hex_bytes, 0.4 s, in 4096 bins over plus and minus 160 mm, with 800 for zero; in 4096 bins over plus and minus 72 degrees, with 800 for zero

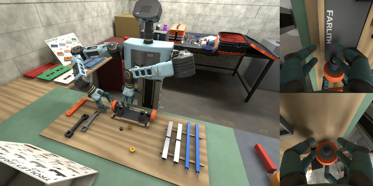R -198 599 697, 64 77 1, 30 -26 92, 50, tips 19 -34 132, 19 32 132, -19 32 132, -19 -32 131. L -67 582 687, -11 99 -5, -31 -8 -95, 44, tips 19 30 131, 19 -30 131, -19 -30 131, -19 30 131. Base. Camera 652, 1 58 81, 100 -3 0

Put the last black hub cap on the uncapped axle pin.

7928356C88008008001C38007658018008A08018008A6804800760801864BA16E285B5437E89BA8008008008008008008008008008007FF80E800800800
